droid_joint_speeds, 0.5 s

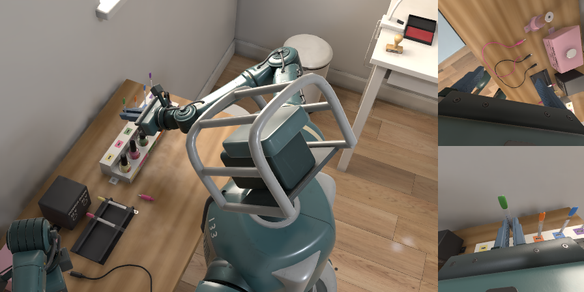R joints 62 76 -86 124 -6 -50 94, 527 -325 138, 94 -4 -34, -4 -100 0, 9. L joints 111 56 -93 116 -73 98 -74, 388 227 244, -1 -1 -100, 71 -70 0, 110. Torso joints 365. Base. Camera -20 518 1234, 19 -60 -78, -94 -35 5

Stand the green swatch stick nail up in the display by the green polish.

[-0.06, -0.02, -0.01, -0.06, -0.10, 0.04, 0.08, 0.94, 0.00, 0.00, 0.00, 0.00, 0.00, 0.00, 0.00, 0.00, 0.000, 0.000, 0.000, 0.000]
